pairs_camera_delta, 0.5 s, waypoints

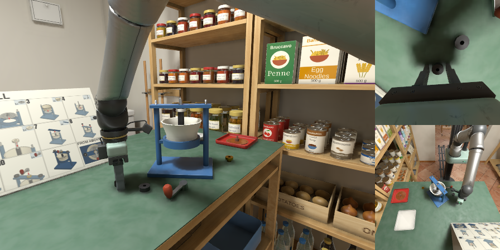R -191 158 565, 2 98 22, 40 19 -90, 42. Base. Camera 292, -2 -97 -22

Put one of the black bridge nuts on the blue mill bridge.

position x=+0 y=+1 z=+0 rotation rx=+0.4 ry=-0.1 rz=+0.2 grip=-41 | base forward=+0 left=+0 turn_left=+0.0
